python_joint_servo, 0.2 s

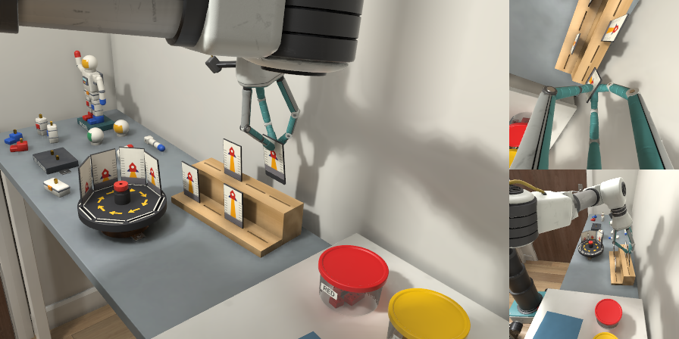R joints 83 30 -96 96 65 -74 75, 689 -79 203, 32 1 -95, 95 -6 32, 0, tips 0 -8 198, 4 3 199, -4 3 199. Torso joints 474. Base. Camera 28 -644 583, 65 61 -45, 69 -72 4
arm.servo_j([1.449, 0.526, -1.672, 1.684, 1.130, -1.296, 1.301])
arm.gripper.move(0.000)
arm.move_thumb(0.000, -0.008, 0.198)
arm.move_index(0.004, 0.003, 0.199)
arm.move_middle(-0.004, 0.003, 0.199)
torso.move(0.474)
base.move(0.000, 0.000, 0.000)

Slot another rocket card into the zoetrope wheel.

arm.servo_j([1.396, 0.518, -1.633, 1.811, 1.062, -1.331, 1.644])
arm.gripper.move(0.015)
arm.move_thumb(0.000, 0.007, 0.193)
arm.move_index(-0.015, -0.008, 0.189)
arm.move_middle(0.015, -0.009, 0.190)
